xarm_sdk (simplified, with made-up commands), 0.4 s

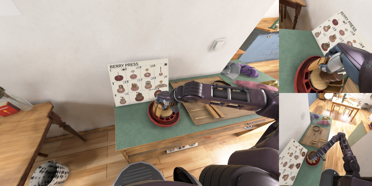R 397 -188 961, 0 2 -100, 86 51 1, 12, tips 13 22 105, 13 57 106, 5 37 56, -8 35 49, -18 34 45. Base. Camera 128 -18 1383, 67 -13 -74, -19 -98 0
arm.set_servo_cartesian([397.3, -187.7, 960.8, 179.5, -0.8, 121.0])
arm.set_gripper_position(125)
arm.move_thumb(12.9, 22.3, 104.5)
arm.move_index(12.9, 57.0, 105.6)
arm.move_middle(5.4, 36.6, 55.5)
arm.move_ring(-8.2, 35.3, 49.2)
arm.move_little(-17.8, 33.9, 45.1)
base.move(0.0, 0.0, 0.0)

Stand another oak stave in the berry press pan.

arm.set_servo_cartesian([401.0, -187.2, 953.6, 179.5, -0.8, 121.0])
arm.set_gripper_position(0)
arm.move_thumb(13.4, 28.1, 103.4)
arm.move_index(13.7, 50.7, 104.4)
arm.move_middle(5.4, 36.6, 55.8)
arm.move_ring(-8.3, 35.3, 49.1)
arm.move_little(-17.4, 33.9, 45.3)
base.move(0.0, -0.1, 0.0)
